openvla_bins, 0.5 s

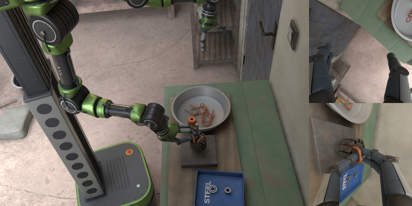R 155 140 1338, 86 20 47, 46 -69 -56, 9, tips 0 -14 145, 12 13 147, -12 13 147. L 299 -308 1582, 40 62 68, -79 60 -8, 126, tips 0 75 145, 12 -74 147, -12 -74 147. Base. Camera 1232, -14 -68 -72

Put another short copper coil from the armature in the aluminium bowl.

130 128 129 128 128 128 0 128 137 125 128 120 126 128 119 126 128 128 128 128 128 128 255 128 128 128 128 128 128 128 128 128 128 128 128
